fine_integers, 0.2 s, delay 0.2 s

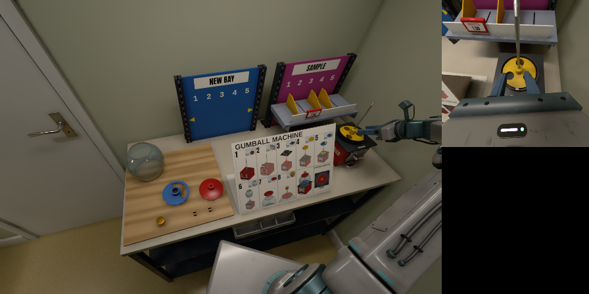R 725 -253 203, 56 48 -67, 66 -75 1, 38. Base. Head 15 49. Camera 0 170 765, 64 18 -75, 27 -96 0
72543,-25276,20273,-24697,-9321,-11072,3795,0,0,0,2701,8507

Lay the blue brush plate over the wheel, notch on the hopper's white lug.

64510,-20560,21438,-26161,-7931,-10879,3795,-2,0,5,2685,8507
